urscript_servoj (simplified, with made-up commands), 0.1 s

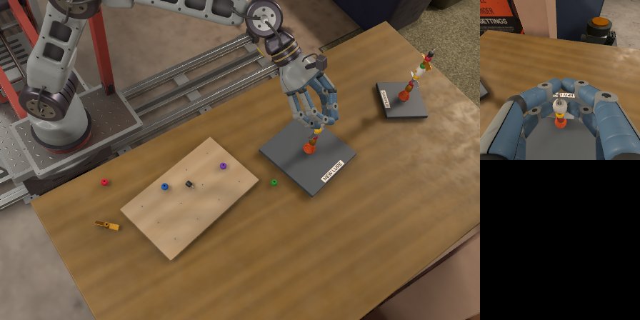R joints -45 15 79 -37 43 138, 868 424 160, 78 20 -59, 25 -97 0, 0, tips 18 -5 146, 18 8 146, -18 16 146, -18 -17 147. Torso joints 69. Camera 1207 -160 1011, -35 37 -86, 58 81 11
servoj([-0.7852, 0.2688, 1.3764, -0.6506, 0.7445, 2.4149])
rq_move(255)
set_thumb([0.018, -0.005, 0.146])
set_index([0.018, 0.008, 0.146])
set_middle([-0.018, 0.016, 0.146])
set_ring([-0.018, -0.017, 0.147])
set_torso([0.069])

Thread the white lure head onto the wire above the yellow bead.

servoj([-0.7849, 0.2654, 1.4229, -0.6788, 0.7115, 2.4536])
set_thumb([0.018, -0.002, 0.145])
set_index([0.018, 0.005, 0.145])
set_middle([-0.018, 0.012, 0.145])
set_ring([-0.018, -0.012, 0.145])
